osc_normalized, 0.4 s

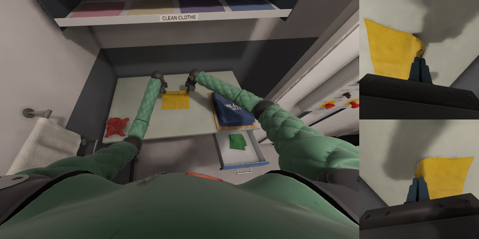R 906 -77 897, 23 18 -96, -96 -9 -25, 3. L 891 128 898, 26 -13 -96, 96 9 25, 2. Base. Head 0 58. Camera 136 -2 1665, 52 0 -85, 0 -100 0

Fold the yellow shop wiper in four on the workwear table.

[-0.010, 0.000, -0.010, -0.010, 0.027, -0.013, 1.00, -0.012, -0.001, -0.009, 0.000, 0.028, -0.001, 1.00, 0.000, 0.000, 0.000, 0.000, 0.000]
